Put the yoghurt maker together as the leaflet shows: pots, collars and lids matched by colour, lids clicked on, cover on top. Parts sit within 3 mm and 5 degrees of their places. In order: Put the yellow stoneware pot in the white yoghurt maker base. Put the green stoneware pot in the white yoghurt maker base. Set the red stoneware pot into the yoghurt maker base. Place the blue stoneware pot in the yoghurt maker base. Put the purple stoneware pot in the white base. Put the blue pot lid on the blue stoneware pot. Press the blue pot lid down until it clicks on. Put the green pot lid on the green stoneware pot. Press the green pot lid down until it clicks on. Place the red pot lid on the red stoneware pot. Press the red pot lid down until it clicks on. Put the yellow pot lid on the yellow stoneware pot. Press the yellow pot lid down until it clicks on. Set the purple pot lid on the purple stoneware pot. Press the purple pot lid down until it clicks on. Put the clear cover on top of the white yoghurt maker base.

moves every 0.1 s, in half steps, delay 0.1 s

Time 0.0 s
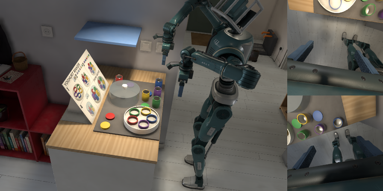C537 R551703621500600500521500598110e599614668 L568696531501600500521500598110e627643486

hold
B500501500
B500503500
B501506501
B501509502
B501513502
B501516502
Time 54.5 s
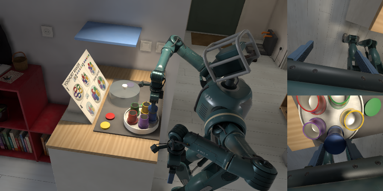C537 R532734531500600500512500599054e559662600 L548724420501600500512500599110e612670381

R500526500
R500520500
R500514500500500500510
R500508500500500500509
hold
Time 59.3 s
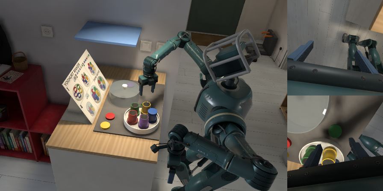C537 R524738570500600500588500548071e575666622 L548724420501600500512500599110e612670381

R500578500
R500554500
R500528500
hold
hold
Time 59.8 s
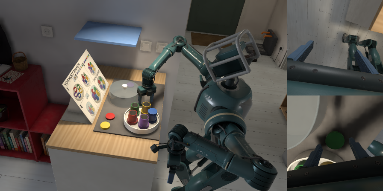C537 R524756570500600500588500547071e570672622 L548724420501600500512500599110e612670381

hold
R501516497
R500532496
R501534497
R500524500
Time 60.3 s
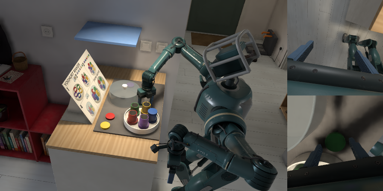C537 R524760570500600500588500547071e569674621 L548724420501600500512500599110e612670381

R500514500
hold
hold
R500498500500500500472
hold
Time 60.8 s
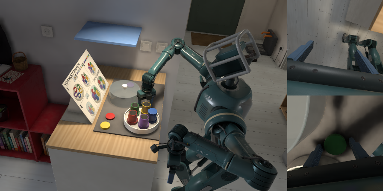C537 R524763570500600500588500547071e568676621 L548724420501600500512500599110e612670381

R500500500
hold
hold
hold
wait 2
R500474500
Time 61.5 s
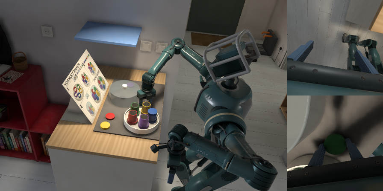C537 R524763570500600500588500547055e568676621 L548724420501600500512500599110e612670381

R500446500
R499422498
R497410495500498500500e518458498
R488410482502492499500
R476414466502486499500
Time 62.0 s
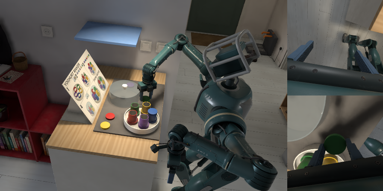C537 R522742568500600500587500550055e572667621 L548724420501600500512500599110e612670381

R464438447500480500500
R452458433500474500500
R447476425500470500500
R447486425500470500500e451498424
R458490439500478500500
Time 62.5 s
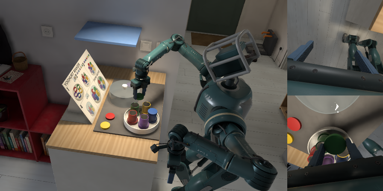C537 R509731550500600501572499569055e560664604 L548724420501600500512500599110e612670381

R470494457498484501500
R484496479
R494500494
hold
hold
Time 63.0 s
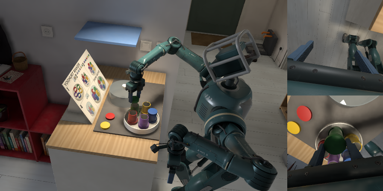C537 R505730544500600500567500574055e557664598 L548724420501600500512500599110e612670381

R507508496500498500500
R512516492
R507526496
R502534499
R500534500
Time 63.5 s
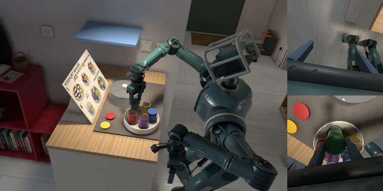C537 R507735543500600500566500575055e556666598 L548724420501600500512500599110e612670381

R500528500
R499520498
R500514500500500500510
R500508500500500500508
hold
